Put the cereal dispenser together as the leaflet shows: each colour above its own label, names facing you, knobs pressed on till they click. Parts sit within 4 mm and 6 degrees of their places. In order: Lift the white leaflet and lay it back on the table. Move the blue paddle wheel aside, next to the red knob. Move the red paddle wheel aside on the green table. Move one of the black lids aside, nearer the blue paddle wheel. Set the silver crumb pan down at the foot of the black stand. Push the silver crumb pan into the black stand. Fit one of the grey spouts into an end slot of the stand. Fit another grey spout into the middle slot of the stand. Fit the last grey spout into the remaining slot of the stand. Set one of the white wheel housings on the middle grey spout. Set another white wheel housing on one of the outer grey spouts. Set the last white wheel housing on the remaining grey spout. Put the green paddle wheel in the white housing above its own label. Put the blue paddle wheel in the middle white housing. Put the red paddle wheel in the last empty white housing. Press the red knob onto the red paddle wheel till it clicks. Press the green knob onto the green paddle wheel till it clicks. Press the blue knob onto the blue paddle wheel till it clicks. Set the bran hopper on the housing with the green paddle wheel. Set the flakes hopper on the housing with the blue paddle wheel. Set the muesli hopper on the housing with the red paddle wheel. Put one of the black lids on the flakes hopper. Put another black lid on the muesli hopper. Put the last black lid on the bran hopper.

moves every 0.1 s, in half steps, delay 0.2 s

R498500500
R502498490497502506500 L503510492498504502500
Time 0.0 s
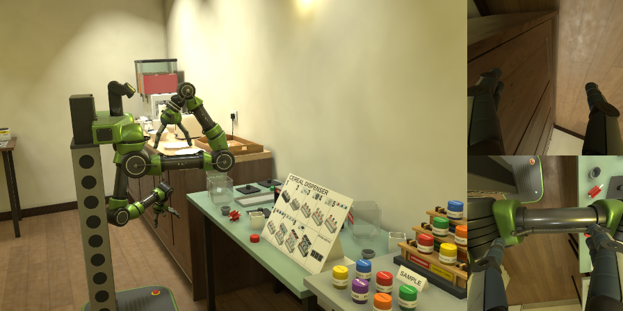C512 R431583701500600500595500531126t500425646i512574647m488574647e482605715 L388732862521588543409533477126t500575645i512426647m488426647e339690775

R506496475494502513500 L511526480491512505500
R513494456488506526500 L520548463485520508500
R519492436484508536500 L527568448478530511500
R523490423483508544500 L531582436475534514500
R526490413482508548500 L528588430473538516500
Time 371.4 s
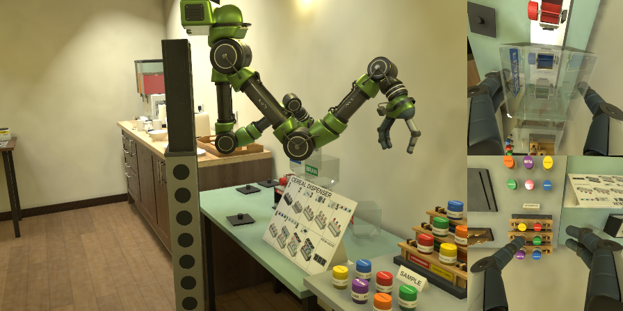C512 R622566567500600501448499585064t500459645i512540646m488540646e553568602 L578603736500600500591500542105t500562646i512439647m488439646e486588731

hold
hold
L498498503
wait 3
L499508502
L501520503499500502500
L501526503
L499526502
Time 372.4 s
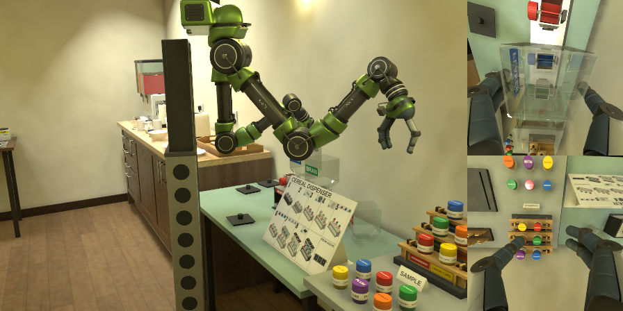C512 R622566567500600501448499585064t500459645i512540646m488540646e553568602 L579604736500600500591500542105t500562646i512439647m488439646e486588731

L499524502
L497522501
hold
L497508501
hold
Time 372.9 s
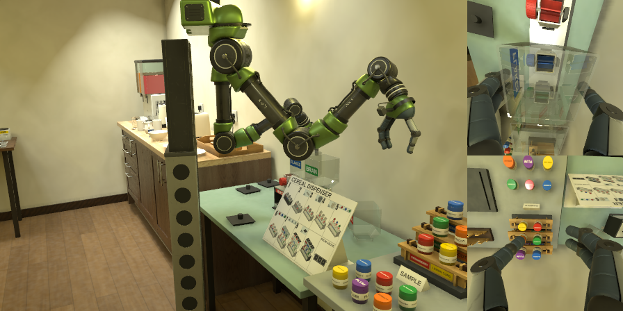C512 R622566567500600501448499585064t500459645i512540646m488540646e553568602 L579609736499600500591501542105t500562646i512439647m488439646e484588731

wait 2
Lt500486502i500515502m500516502
Lt500495501i500505501m500506501
Lt500501500i500499500m500499500
Lt500502500i500498500m500498500
Lt500503500i500497500m500497500
Lt500503500i500497500m500497500
hold
Lm500498500
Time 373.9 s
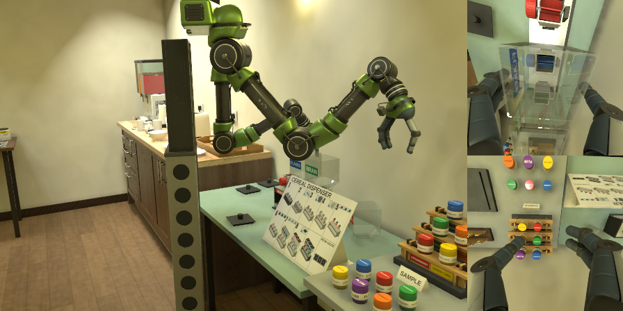C512 R622566567500600501448499585064t500459645i512540646m488540646e553568602 L579609736499600500591501542114t500566645i512435647m488435646e484588731

L497496501t500501500
L497474501
L501448498499500502500
L517424485496504507500i500499500
L536416466492508512500
L562430437488512518500
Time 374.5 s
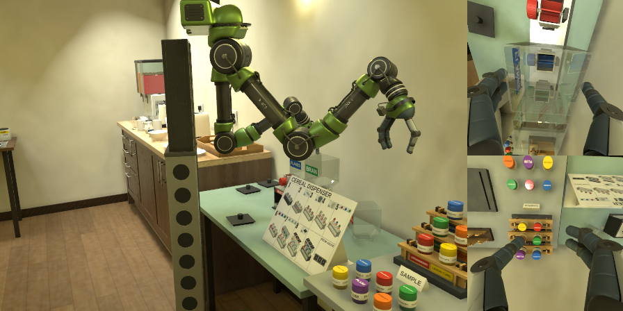C512 R622566567500600501448499585064t500459645i512540646m488540646e553568602 L579604736498600499591502542117t500568645i512434647m488433646e488589731

L581450414486514522500
L593472396487516525500
L596488388488516523500t500503500i500497500m500497500
L594498387490516520500
L593506386490516515500t500503500
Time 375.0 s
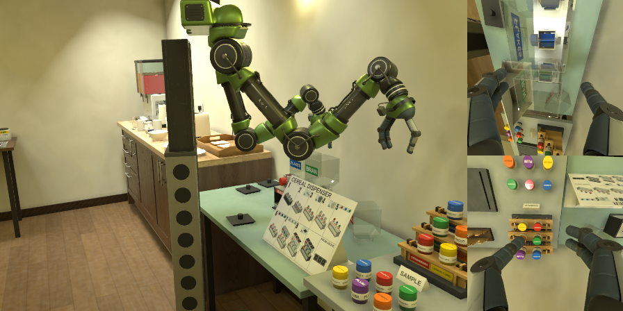C512 R623566567500600501448499585064t500459645i512540646m488540646e553568602 L594595720484598492593518533119t500568645i512432647m488433646e515585727

L588514385492516512500
L589522384493516510500
L585536386496516507500
L582550391496516502500
L573568397498518496500
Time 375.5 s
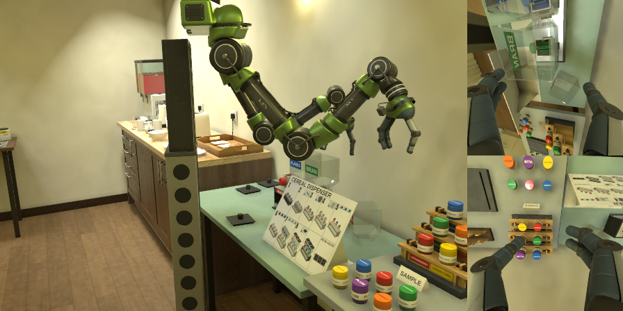C512 R622566567500600501448499585064t500459645i512540646m488540646e553568602 L612597698473596490594528521124t500571645i512430647m488430646e534576719

L566584402498520492500
L554598409499520483500
L545608415502520475500
L531614422504520467500
L519616429506520461500
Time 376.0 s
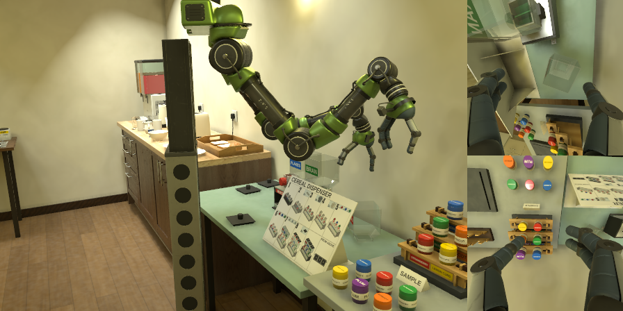C512 R622566567500600501448499585064t500459645i512540646m488540646e552568602 L625613679477597494597524509124t500571645i512430647m488430646e541571711

L509606446508518462500
L502592461506514466500
L499574480504510476500
L497558491
L498538499
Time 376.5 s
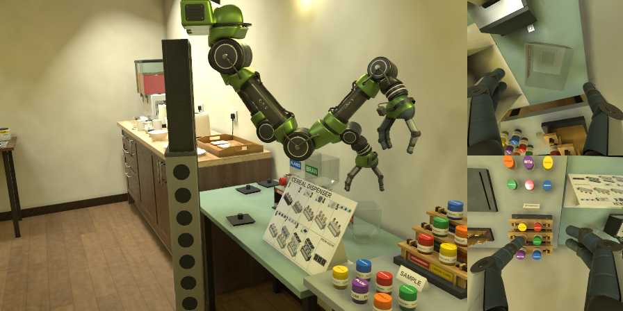C512 R622566567500600501448499585064t500459645i512540646m488540646e553568602 L628633668498600499600502499124t500571645i512430647m488430646e534574708

hold
hold
hold
hold
L496516502
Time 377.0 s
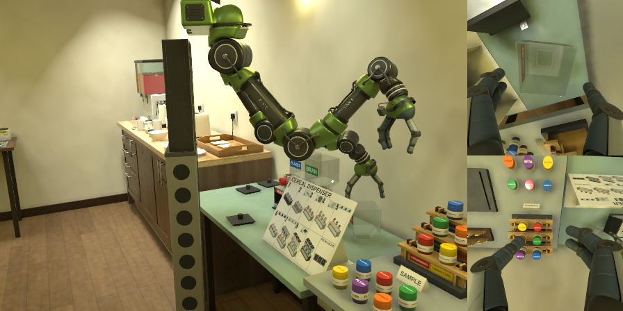C512 R622566567500600501448499585064t500459645i512540646m488540646e553568602 L628638667500600500600500498124t500571645i512430647m488430646e534574708

L495534504501500498500
L495554504
L497562505
L498562503
L496554502t500495500i500504500m500505500
L496540502i500505500m500506500
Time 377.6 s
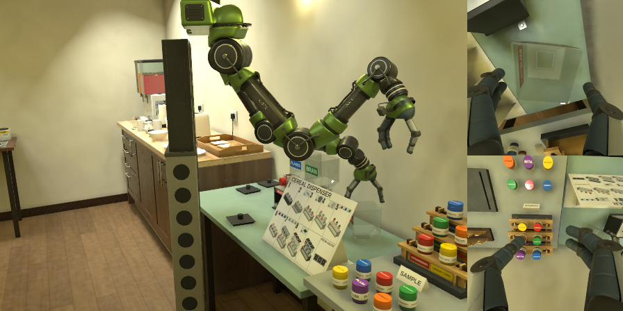C512 R622566567500600501448499585064t500459645i512540646m488540646e553568602 L628647668501600500600499498124t500571645i512430647m488430646e535573707

L496524502t500495500i500505500m500506500
Lt500495500i500505500m500506500
Lt500499500i500505500m500506500
Li500505500m500501500
L499500502t500498501i500500501m500502501
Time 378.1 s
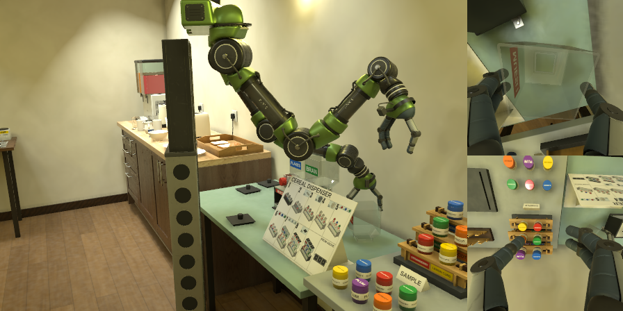C512 R622566567500600501448499585064t500459645i512540646m488540646e553568602 L628652668501600500600499498110t500566645i512438647m488439646e536572706

Lt500489502i500505501m500507501
Lt500480503i500511502m500514502
Lt500476502i500517502m500519502
L496496502i500518502m500520502
L496474502i500519502m500521502
L499448502500500504500
